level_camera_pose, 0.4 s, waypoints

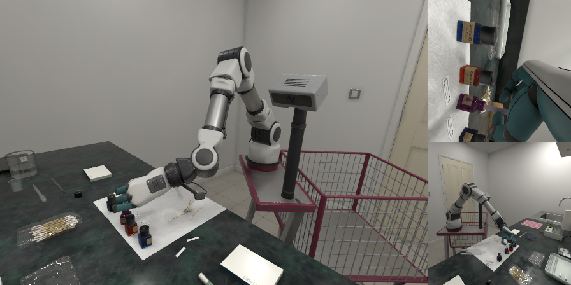R -224 317 484, -81 48 34, -43 -8 -90, 8, tips 17 30 107, 18 63 108, 6 43 72, -10 41 63. Camera 379, 1 29 96, 100 -4 0
R444579371419548534457492410008t500500500i500500500m500500500r500500500

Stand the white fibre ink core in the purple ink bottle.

R448577369420550534457493410012t499497500i498504500m500500502r500500502
